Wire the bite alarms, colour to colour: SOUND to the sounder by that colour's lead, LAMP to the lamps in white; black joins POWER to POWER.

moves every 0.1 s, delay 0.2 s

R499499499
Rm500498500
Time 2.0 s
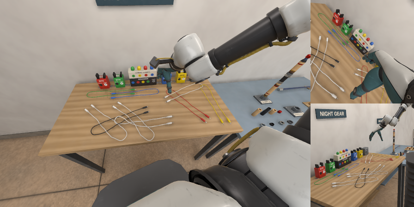C550 R511580350500600500462500592096t515488623i521606624m504606625r487607622l472604602e576486288 E477548

Ri498500500m500481499r500489501l500498501
Ri496500500m500456485r500458494l502476507
Ri495500500m502446462r502437467l506446496
Rm502461457r503451448l507440468
Ri498500500m502484471r502479458l505464455
Rl501490466
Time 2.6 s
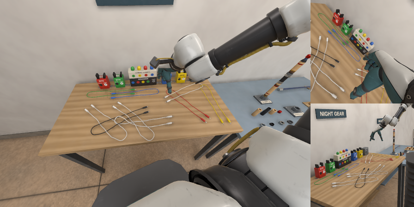C550 R511581350500600500462500592080t515488623i517606624m504560608r488560612l474574609e576486288 E477548

Rm500499494l500501485
Rm500500495r500500498
R499498500r500500498l500501497
R500496501r500500498
R502493504502501500500r500500498
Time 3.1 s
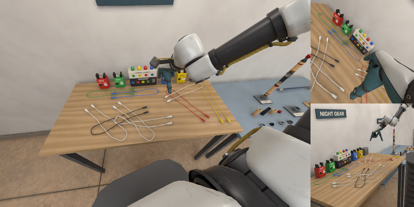C550 R511581350500600500462500592072t515488623i515606624m506543576r490539570l478539561e576486288 E477548

R505490507503502501500
R508487511503503502500r500501499l501500500
R511483514503504502500r500501499
R514480516504505502500
R517477517505505503500
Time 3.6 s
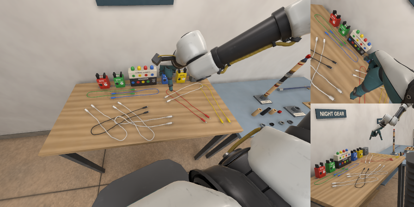C550 R513578352499600502464497593072t515488623i515606624m506544574r490539567l478539560e579487287 E477548

R520475519505506503500
R524474519504506504500
R526474518503507504500
R529475517503506505500
R530477515502506505500
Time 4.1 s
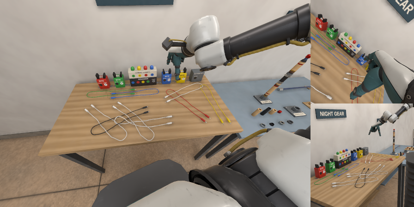C550 R522567362494599510472489596072t515488623i515606624m506544574r490540567l479539560e589493283 E477548

R531479513500505506500
R530481510499504507500
R528484508498502508500
R525488506497500509500
R522493505496498509500
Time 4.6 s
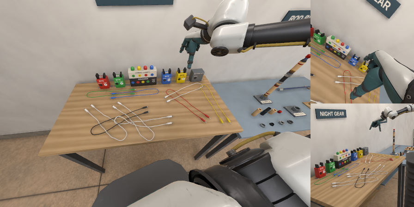C550 R536557369485598512483485597072t515488623i515606624m506544574r490540567l479539560e603507279 E477548

R517497504496495508500
R514501504496493507500
R511506505497491507500
R509511506498490506500e502560518
R507517509498489504500e496562519
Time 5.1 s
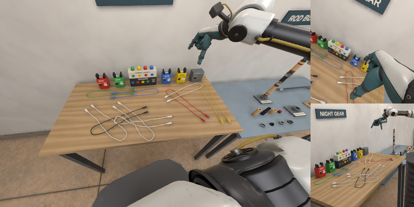C550 R546555371470595505480488597072t515488623i515606624m506544574r490540567l479539560e612528279 E477548

R506522511499489502500e490552520
R503527512499489501500
R499533511498489500500
R496536511498488499500
R492537510498488499500
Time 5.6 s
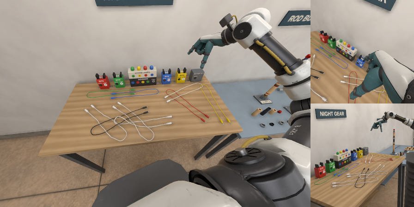C550 R550564375463593497464489593072t515488623i515606624m506544574r490540567l479539560e610554288 E477548

R487539508498487499500
R482540505498486499500
R477539503498485500500
R474537501498484500500
R470535498497483501500
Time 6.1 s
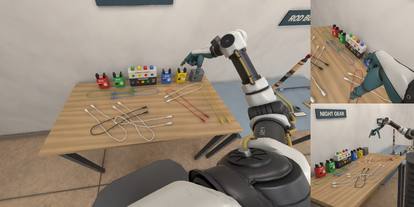C550 R546582379466593486445493583072t515488623i515606624m506544574r490540567l479539560e597576298 E477548

R467532496498483501500
R465529494498483501500
R464525492498483501500
R464523490498483501500
R464520489499484502500
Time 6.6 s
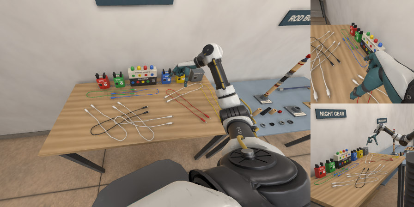C550 R532600378470592473424495565072t515488623i515606624m506544574r490540567l479539560e578590305 E477548

R465518489499485502500
R468514489500486502500
R469512489500486502500
R472509489500487502500
R475507489499489502500
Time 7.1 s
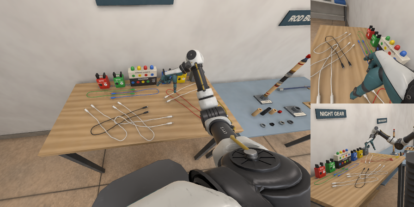C550 R516610373476590464410493543072t515488623i515606624m506544574r490540567l479539560e561597309 E477548

R479505490500491502500
R483504491500492501500
R487502494500494501500
R491500495500496501500
R495499497
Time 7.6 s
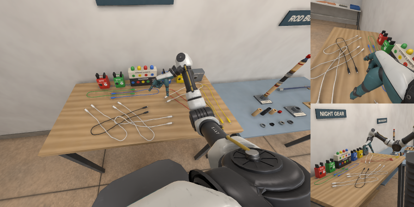C550 R505614369480589459404491527072t515488623i515606624m506544574r490540567l479539560e551599310 E477548

R498498497500499500500
hold
hold
R499498499
Rt500502501i500498501
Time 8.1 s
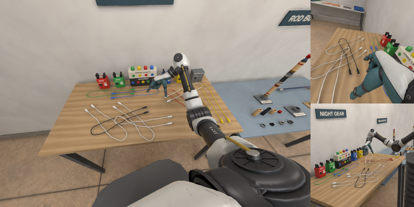C550 R503615368481589458403490523072t515488623i515606624m506544574r490540567l479539560e549599310 E477548

R504503505501503500500t500512502i500489502
R511509513501507499500t500512501i500488501
R522518526501516497500t500512501i500490500
R531525537500526495500t500507500i500495497
R537532545500533494500i500491488
R540536547500536494500t500501497i501488482
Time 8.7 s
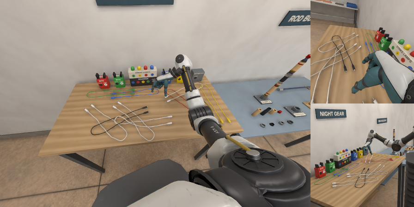C550 R508620375478590462407492535050t515502627i515591626m506544574r490540567l479539560e551598311 E477548

R537537544500533494500t500505493i501490486
R533536539501527495500t501511485i501491493
R524532529501519496500t501510484i501490499
R514525517501510498500t500510489i500495500
R506514507501504499500t500509495i500495500
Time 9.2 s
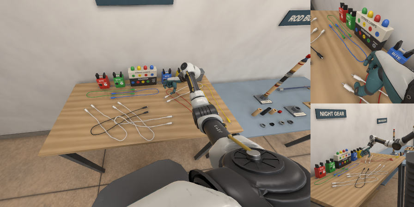C550 R525637396469591474435500576031t516513614i517574608m506544574r490540567l479539560e554596311 E477548

R502505502t501511499i501496500
R500499499501501499500t500502499i501496498r500500499
Rt500496500i500499500
Rt501501500i500499500
Rt501503500
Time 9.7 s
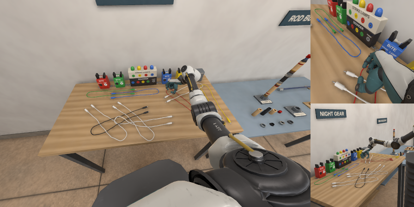C550 R528643400469592477440500580016t517524606i518566607m506544574r490540566l479539560e553594314 E477548

Rt500504500
Rt500502499i500497499
R499497498t500510497i501490496m500500498r500501498l500500498
R499495498t500501500i500499500m501500500r500501500l500499500
Rt500500501i499504502m500500501r500500501l500500501
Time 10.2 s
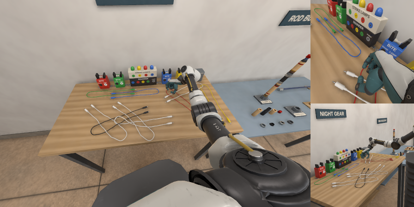C550 R528643400469592477440500580012t517527606i518564607m506544574r490540566l479539559e553594313 E477548

Rl500500501
hold
hold
E494500
E473500
E441501
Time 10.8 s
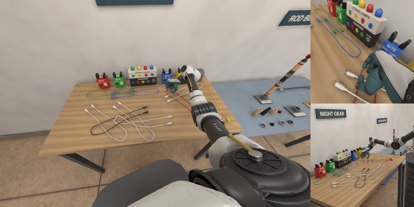C550 R528642400469592477440500580011t517529606i517566608m506544574r490540566l479539560e553594313 E477548

E413501
E400501
E411501
E440500
hold
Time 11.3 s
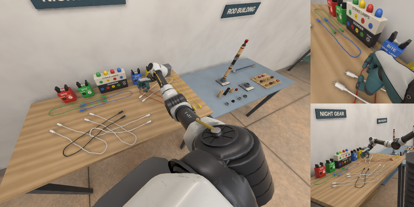C550 R467642399478592468417500555011t517529606i517566608m506544574r490540566l479539560e520594326 E458549

hold
hold
hold
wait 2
R501495495
R503492491501501500500
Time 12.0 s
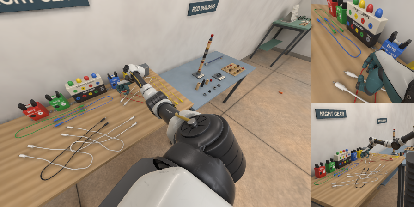C550 R440642392484592465409500542011t517529606i517566608m506544574r490540566l479539560e504594328 E449549

R506487483501503500500
R509483475500505500500
R511480465499506500500
R512479460499507500500
R512479458499507500500
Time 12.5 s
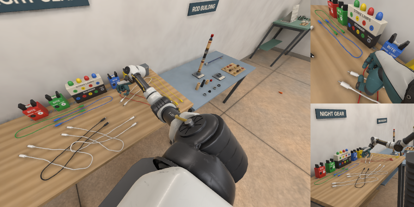C550 R442639387483592466411500545011t517529606i517566608m506544574r490540566l479539560e512601324 E449549

R512480460499506500500
R509484467499504501500
R507488476500503501500
R503493487
hold
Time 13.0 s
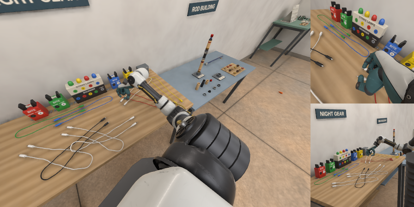C550 R447630370479592467416500554011t517529606i517566608m506544574r490540566l479539560e532609318 E449549

hold
hold
hold
hold
hold
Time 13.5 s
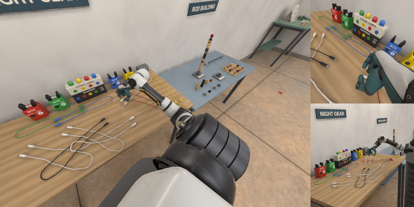C550 R448629367478592468417500555011t517529606i517566608m506544574r490540566l479539560e535610317 E449549

B502493504
R500498499 B505481511
B508468520
B510458526
B513451529
B514449530
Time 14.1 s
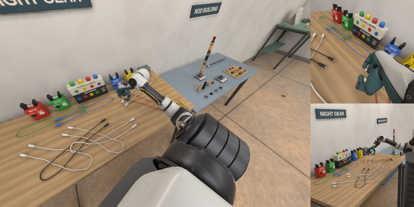C549 R449628368478592468417499555011t517529606i517566608m506544574r490540566l479539560e536610320 E449549

B513452529
B510460525
B507470519
B504484511
hold
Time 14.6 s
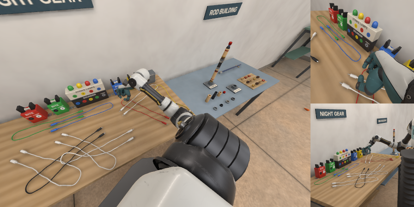C550 R448629366478592467417500555011t517529606i517566608m506544574r490540566l479539560e534610315 E449549

hold
hold
hold
hold
hold
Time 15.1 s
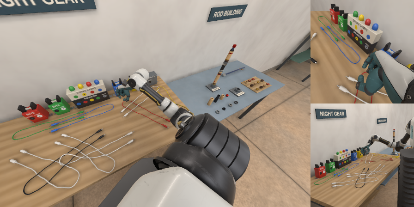C550 R448628366478592468417500555011t517529606i517566608m506544574r490540566l479539560e535610317 E449549

hold
hold
R499498497500500500500
hold
hold
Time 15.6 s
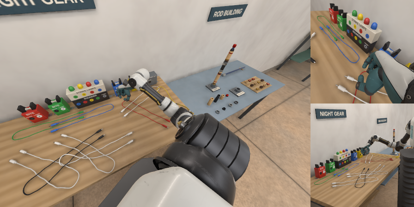C550 R448629367478592468417500555011t517529606i517566608m506544574r490540566l479539560e535610317 E449549

R499505497
R497512495
R495522492
R495528492500501500500
R495533492
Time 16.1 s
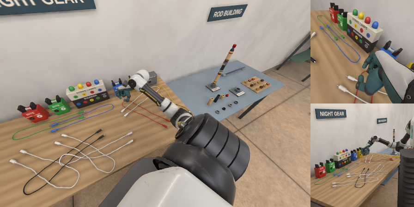C550 R448631366478592467417500555011t517529606i517566608m506544574r490540566l479539560e534611316 E449549

R496532493
R496531493501501500500
R497530494
R497524495
R498516497
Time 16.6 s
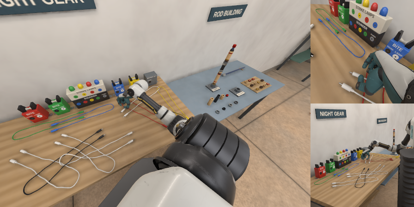C550 R446646363478592467417500556011t517529606i517566608m506544574r490540566l479539560e531617308 E449549

R499508497
hold
hold
hold
Rt500505501i501495500
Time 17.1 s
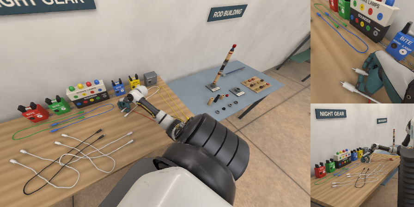C550 R445654362477592468417499556011t517529606i517566608m506544574r490540566l479539560e529619305 E449549

Rt500505500
Ri501495500
Ri500495500
Ri500495500
Rt499501500i500495500
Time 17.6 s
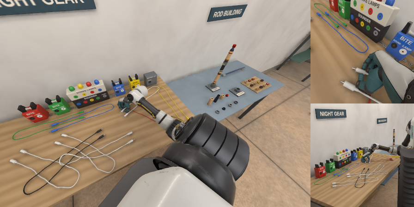C550 R445654362478592468417499556005t518533606i518561608m506543574r490540566l479539560e529619305 E449549

R500500499t500500499i500498499
Rt500505497i501495496m500500497r500500498l500500498
Rt501509495i502491494r500500497l501500497
Rt501510496m500500497r500500497
Rt501507498i501493498m500500497r500500497l501501497
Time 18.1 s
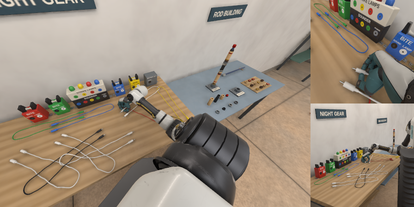C550 R445654362477592468418499557002t518534605i519557607m506543574r490540566l478539559e529619305 E449549

Rt501505498i501495498m500500497r500500497
Rt501506497i501493497m500500497r500500497l500500498
Rt501508496i502492496m500500497r500500497l500500498
Rt501509496i502491496m500500497l500500498
R501498499t501510495i502490495m500500497r500501497l500501498
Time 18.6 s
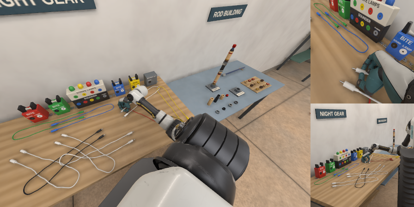C550 R445654362478592468417499556000t518535605i519557607m506544568r490540561l479540555e529619305 E449549

R503489502500504499500t501509496i501491495m500500497l500501498
R507479506501509498500t501508497i500492496m500501498
R512469513501520497500t501504498i499496498m500501498r500501499l500501499
R517469519500529496500l500501499
R519475521498535496500r499501499
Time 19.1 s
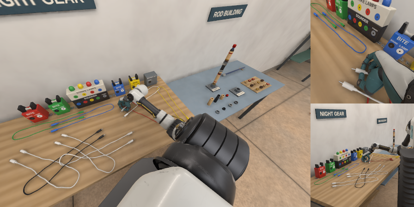C550 R446651363477592469420500561000t518535606i520556607m506544564r490541557l478541552e531619305 E449549

R519485521497538496500t500506497i500494497r499501499
R519492519496538497500t501507496i501493496r499501499
R518495519496538499500t501508496i502492496
R518495520496539500500t501509495i502491495r500501500
R518496519497539501500t501510495i501490494
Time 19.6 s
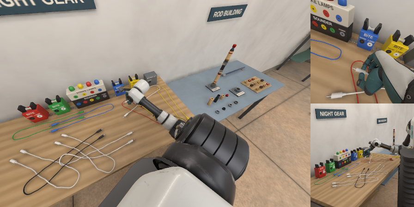C550 R454642373469593481464507593001t518535606i519557608m506545563r490542556l478542551e533619305 E449549

R518497519498539501500
R518498518498539501500t501512495i502489495
R517498519499539502500
R517498519499539502500
R517499519500539501500
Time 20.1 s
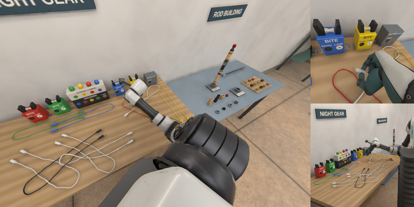C550 R463640384461592499526512596000t518535606i519556607m506545563r490543556l478542551e527620303 E449549

R517500520500538501500
R515503524501536500500
R513505528501532500500t502510495i502490495
R508507526501521499500t502509495i502492495
R504507520500511499500t501507496i501493496
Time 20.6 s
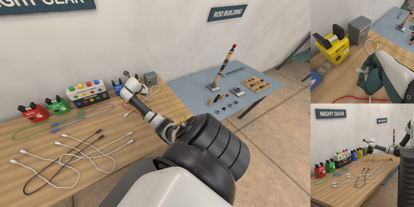C550 R472641395466591523577514562000t518535606i519556608m506545563r490543556l478542551e515618306 E449549

R501504511t501506497i501494496
Rt501505497i501495497
hold
hold
hold
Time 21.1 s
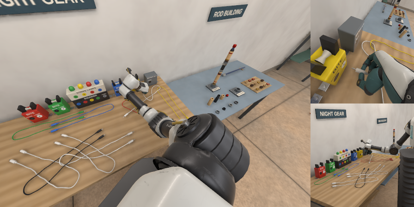C550 R474644404472591529588513545001t518535606i519556608m506545563r490543556l478542551e508613311 E449549

R498498503501502500500
R496498507501503500500
R494498511501503500500
R494498511
R495498509
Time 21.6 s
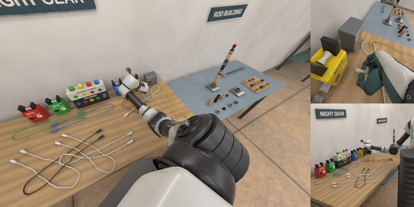C550 R473644405472591530589512544001t518534606i519556608m506545563r490543556l478542551e506612312 E449549

R496498506
R497497505
R497497504
R498497503
hold
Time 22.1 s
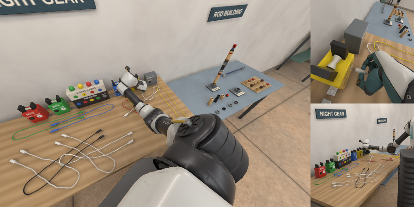C550 R471644410473591531590512543001t518534606i519556608m506545563r490543556l478542551e502608314 E449549

hold
Rt501507498i501493497
Rt501508497i501492496
R500499499501501501500t502513494i502488493m500500501l501500501
R499499500502501501500t503520488i504482487r500500501
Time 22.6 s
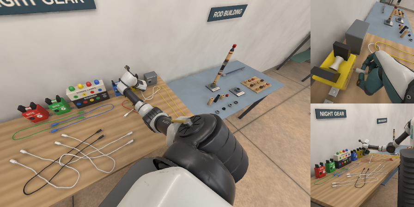C550 R470644411473591531590512543001t518535606i519556608m506545563r490543556l478542551e501608315 E449549

R498499501502502501500t503523484i505479484
R496498503501504500500r500500499
R495497505500505500500t504523484i505478484r500500499l500500499
R495497505499505499500t504523485m500500499
R495497506499504500500
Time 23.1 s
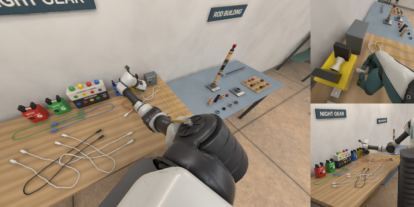C550 R469644412473590534591512539000t518536606i519556608m506545563r490543556l479542551e500607315 E449549

R495497507500503500500
R495497506
hold
hold
R498498501t504518489i504482488
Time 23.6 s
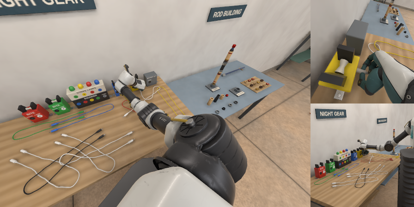C550 R468644414476591534593512534000t516536606i519556608m506545562r490543556l478542551e495603318 E449549

R500498499500500500500t501506497i501493497
R500498498t500499500i500501500
R500497498t500497500i500503500
R503494495500499501500t500495501i499505500
R508490491500497502500t501491501i499509499m500499505r500499502l500498504
R516486484499491502500t501495500m500498507r500498506l500499503
